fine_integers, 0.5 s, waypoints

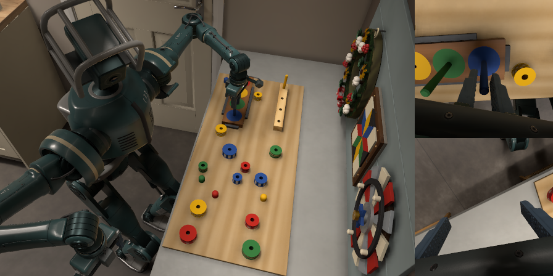R 291 -389 239, 0 0 -100, 0 100 0, 110. L 288 410 107, -1 0 -100, -3 -100 0, 21. Base. Camera 660 -532 1121, -30 56 -78, 88 48 0
29129,-38931,23935,6,-31415,-1,11000,28809,40978,10730,31387,-497,-102,2105,0,0,0

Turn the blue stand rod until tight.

29121,-38929,23972,9,-31414,-2,11000,28821,40978,10873,26515,16863,-100,2105,1,-3,0
